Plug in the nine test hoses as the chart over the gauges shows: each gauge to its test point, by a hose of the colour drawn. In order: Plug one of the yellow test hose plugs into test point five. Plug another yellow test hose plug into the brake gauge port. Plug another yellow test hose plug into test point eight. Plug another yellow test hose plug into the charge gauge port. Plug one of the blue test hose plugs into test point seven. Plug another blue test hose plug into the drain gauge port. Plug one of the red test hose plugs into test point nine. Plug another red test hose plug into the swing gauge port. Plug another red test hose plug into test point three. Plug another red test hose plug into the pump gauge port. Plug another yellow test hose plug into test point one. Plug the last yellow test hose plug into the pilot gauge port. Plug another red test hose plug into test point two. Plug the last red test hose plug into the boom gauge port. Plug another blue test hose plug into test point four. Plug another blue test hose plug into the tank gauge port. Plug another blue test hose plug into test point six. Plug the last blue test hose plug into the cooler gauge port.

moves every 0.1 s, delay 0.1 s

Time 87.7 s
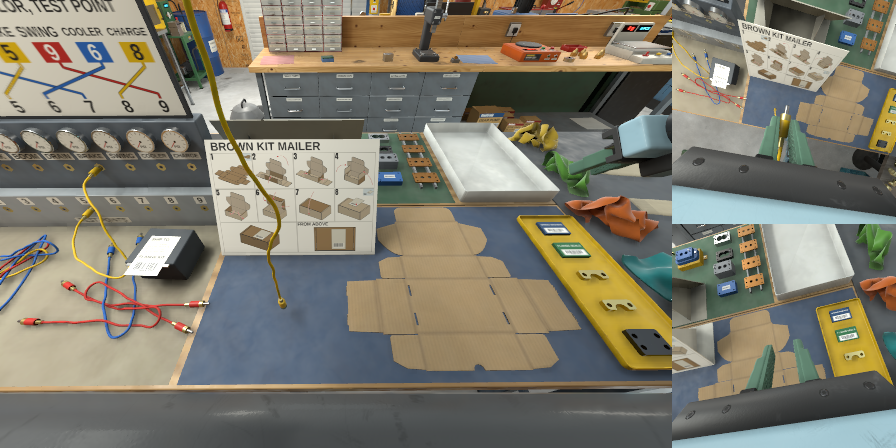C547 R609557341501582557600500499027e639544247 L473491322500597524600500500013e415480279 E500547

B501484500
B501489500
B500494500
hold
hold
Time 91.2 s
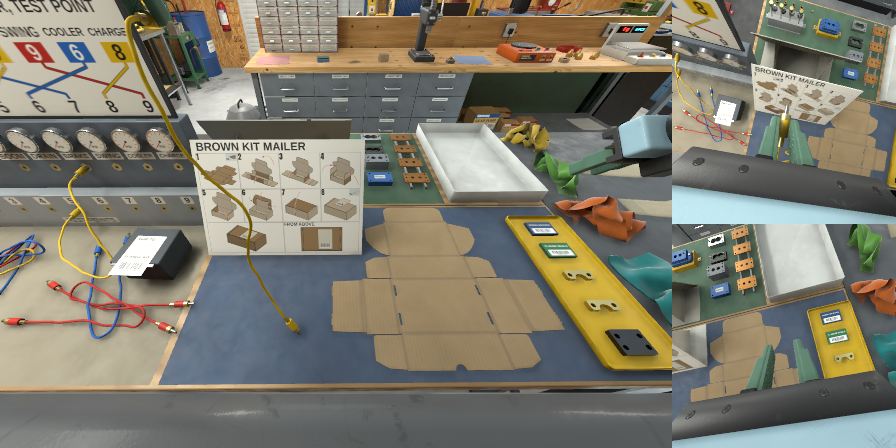C547 R609556341501582558600500499027e640544247 L442506345500590543600500500013e390495280 E500547

L468533511e476521493
L467535511
L468535510
L468540507
L467545501501500500500
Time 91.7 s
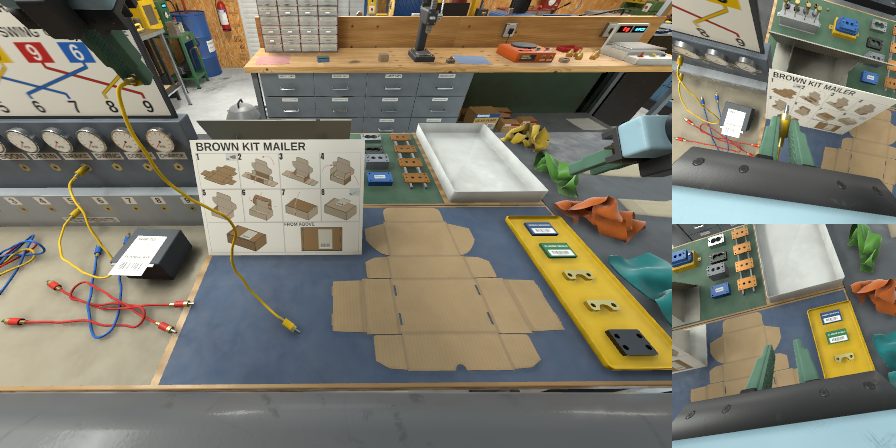C547 R609557341501582558600500499027e640544247 L424525352500590543600500500013e377507276 E500547

L467548495503500500500
L466550492503500499500
L466551492503500499500e475526471
L467551494503500500500
L468551496503501500500
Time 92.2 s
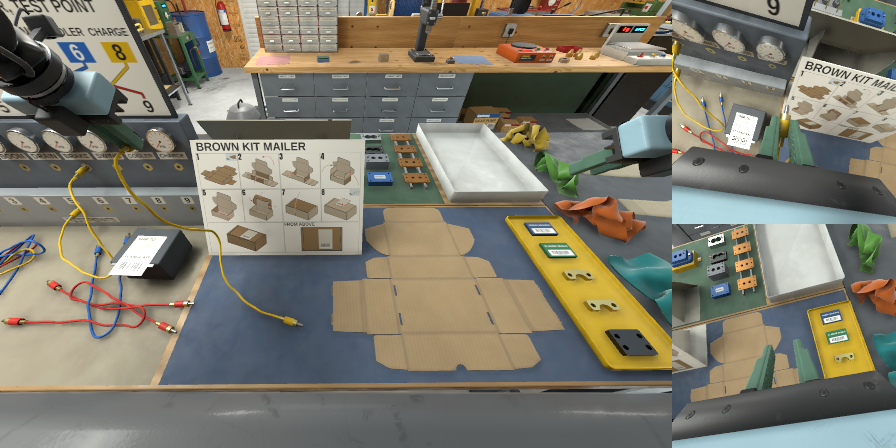C547 R609556341501582558600500499027e640544247 L406551351500588547600500500013e362523264 E500547

L468551499504501500500
L468551501504500500500
L468551505504500500500
L469552509504500500500
L472552515503500500500
